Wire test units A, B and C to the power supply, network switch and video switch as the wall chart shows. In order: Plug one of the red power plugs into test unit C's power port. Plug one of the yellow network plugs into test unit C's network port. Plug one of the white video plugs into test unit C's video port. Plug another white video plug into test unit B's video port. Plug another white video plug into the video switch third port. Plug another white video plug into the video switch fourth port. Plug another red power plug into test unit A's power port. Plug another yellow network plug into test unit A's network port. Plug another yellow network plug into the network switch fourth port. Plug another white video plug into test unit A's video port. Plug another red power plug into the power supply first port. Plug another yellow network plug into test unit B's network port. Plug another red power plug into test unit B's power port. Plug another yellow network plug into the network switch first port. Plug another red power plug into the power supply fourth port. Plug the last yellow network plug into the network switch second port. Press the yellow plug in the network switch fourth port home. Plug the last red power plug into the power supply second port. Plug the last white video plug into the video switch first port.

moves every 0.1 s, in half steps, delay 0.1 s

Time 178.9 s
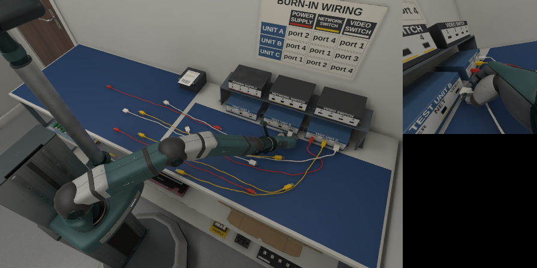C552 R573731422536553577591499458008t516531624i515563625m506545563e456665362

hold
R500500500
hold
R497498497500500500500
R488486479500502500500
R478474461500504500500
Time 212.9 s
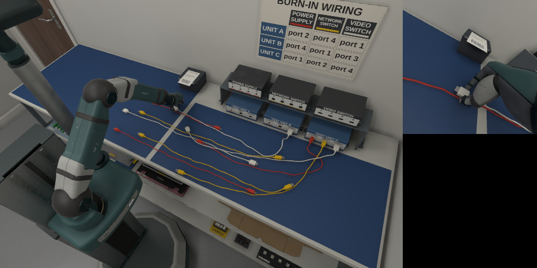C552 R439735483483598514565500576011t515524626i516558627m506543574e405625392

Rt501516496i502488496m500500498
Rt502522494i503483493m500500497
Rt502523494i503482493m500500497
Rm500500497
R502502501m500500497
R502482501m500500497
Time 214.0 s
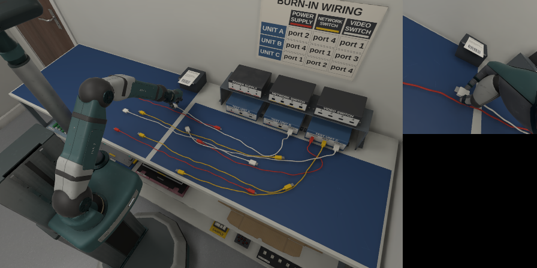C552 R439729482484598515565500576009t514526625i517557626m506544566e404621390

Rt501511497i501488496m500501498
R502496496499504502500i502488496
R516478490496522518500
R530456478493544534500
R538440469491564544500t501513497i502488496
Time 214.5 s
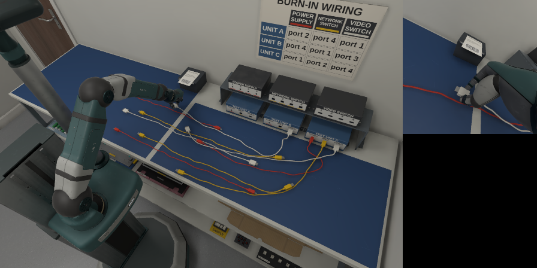C552 R440728482479597515570504571010t514526625i516557626m506545564e404621389

R544434465489574548500
R541440468488568541500t501514497i502486495
R530452472490554531500t502516496i503485494
R518474484493530516500t502517496i503483494
R507492494t502519495i503482493
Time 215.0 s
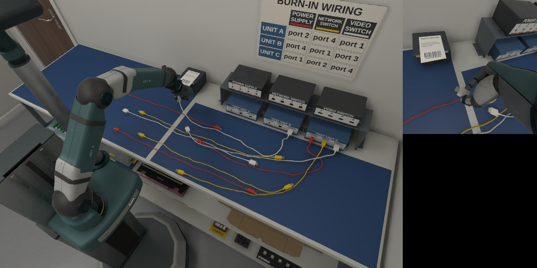C552 R449712474456586527590540519010t514526625i516557626m506545564e407616383

Rt502518496i502484494m500500499
R501500498500500500500t502512497i502488496
Rt502511498i502489497
hold
Ri502488496m500500501 B509500499
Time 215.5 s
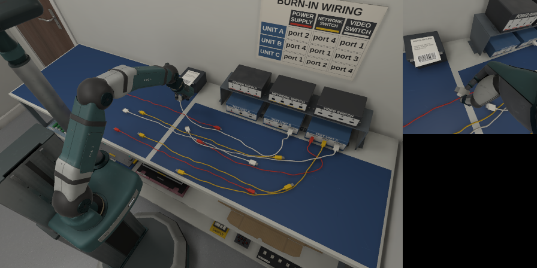C552 R450711473455585528589542515010t514526625i516557627m506545563e407616383

Rt501512498 B524500498
B539500497
B546500496
B545500496
B537500497
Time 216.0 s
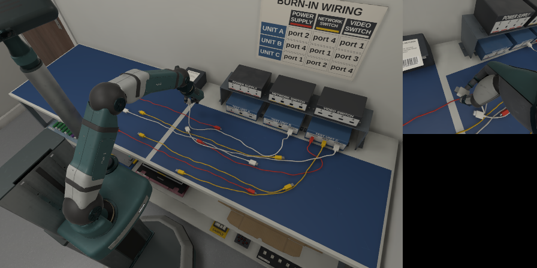C552 R467711464456585528590542514010t514526626i516557626m506545564e425616372

B523500498
hold
hold
hold
hold
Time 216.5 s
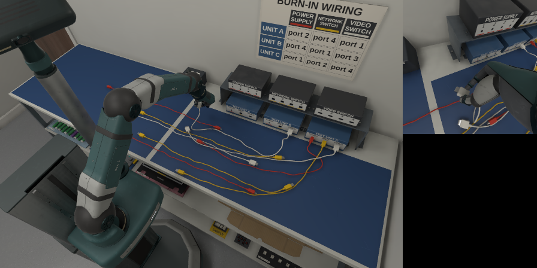C552 R473711460456585528590542513010t514526626i516557626m506545564e430616369

hold
hold
R503520475500504500500
R507542446500506500500
R510554425500508500500
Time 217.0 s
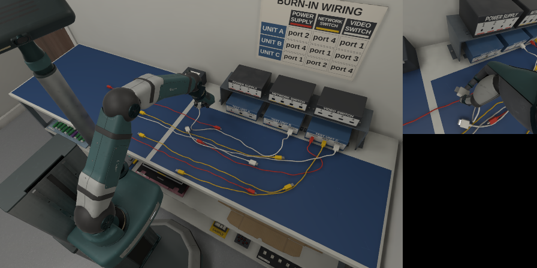C552 R474714456456585529590542512010t514526626i516557626m506545564e430615368

R510564421500510500500t501514497i502487496
R510568439500508500500t501513497i502488496
R509566467500504500500t501515496i502486495m500500499
R505550502t501513497i502488496
R501530527500498500500t501512497
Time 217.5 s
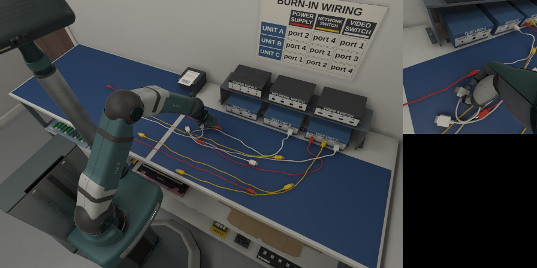C552 R476731442458585532590542506010t513526625i516557626m506545563e434617368

R500512524
R500502509500498500500m500500501
hold
hold
Rt501509498i501491497
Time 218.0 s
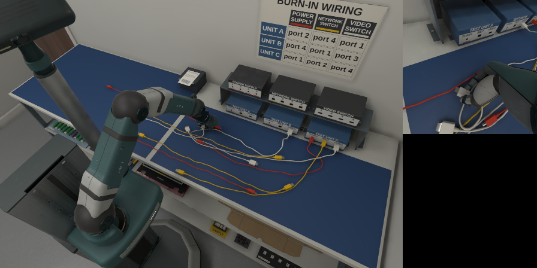C552 R476734446458585531590542508010t513526625i516557627m506545564e435619370

Rt500503499i500497499
Rt500499500i500501500
Rt500497500i500503500
Rt500495500i500505500
Rt501488499i499518498m500500502
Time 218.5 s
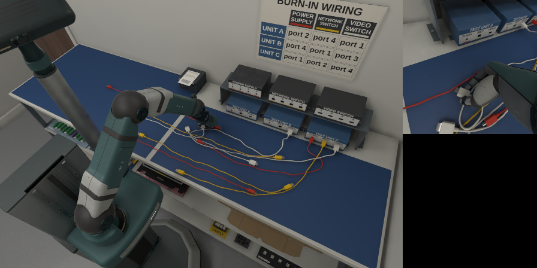C552 R476734446458585531590542508014t513524625i516559627m506545564e435619370

Rt502492499i499514499m500497505
Rt501499499i499509499m500498505
Rt501505500i499505500m500500506
Rm500501506
R501498498i499505500
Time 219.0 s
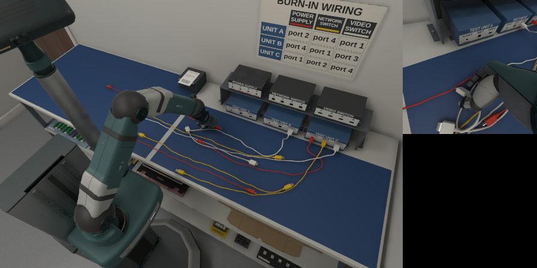C552 R476733446458585531590542508022t515520624i516570625m506543572e435619370

R504476500t500502500i499505501
R506456496503502497500i499504501
R503462475527510484500i500500501
R496482452551516470500i500498500
R491500443560516466500i500497500
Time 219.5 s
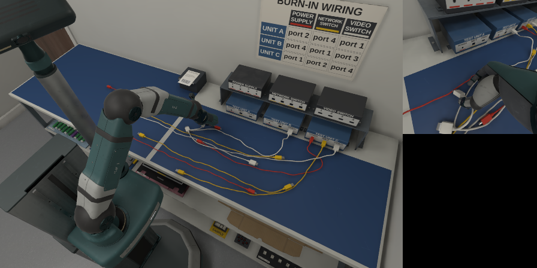C552 R477726441470581550595530509023t515521624i515574626m506543574e431611362

R490518445561516466500
R492524450558514469500
R494522455552512473500
R494516469534508483500
R497508488517504492500
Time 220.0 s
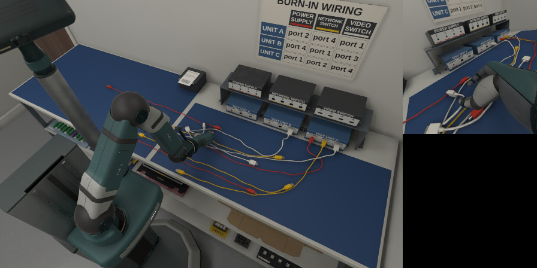C552 R477729430494555583600502505022t515521624i515573626m506543574e436616365

hold
R500502500500500500500
hold
R500500500
hold
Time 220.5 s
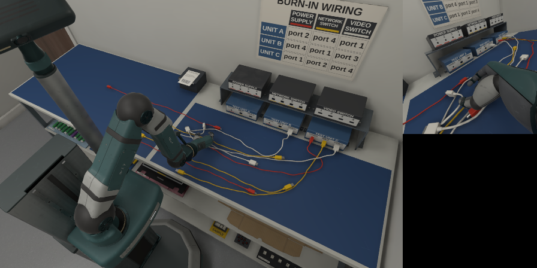C552 R476730430496552586600500505022t515521624i515573626m506543574e438619367

R508498510
R525498533
R535500549
R537504554
R526508545500498500500
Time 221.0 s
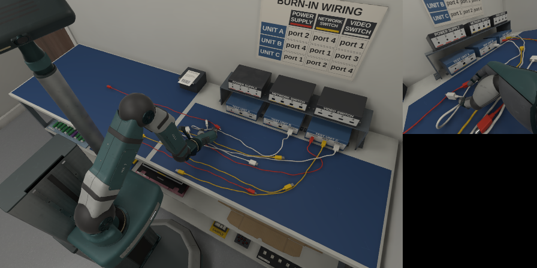C552 R483730440495552586600500505022t515521624i515573626m506543574e439622370

R506514525
R491516509500498500500
R483508503500496500500
R478502501
R478502499500496500500
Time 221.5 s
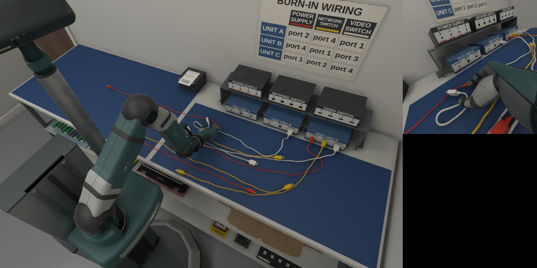C552 R481733443493552585600500508022t515521624i515573626m506543574e440625372

R482506501
R484510501500498500500
R487502499500498500500
R492486494
R492478479500502500500
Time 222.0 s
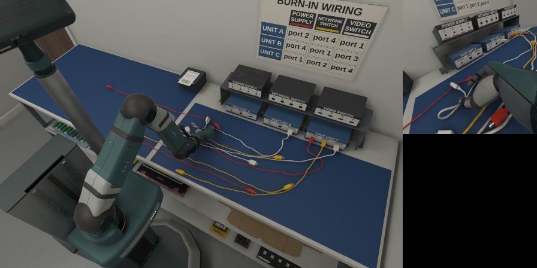C552 R477733443492552585600500510022t515522624i515573626m506543574e438624373

R488484449500504500500
R486494430500506500500
R487496432500506500500
R492498450500506500500
R496500476
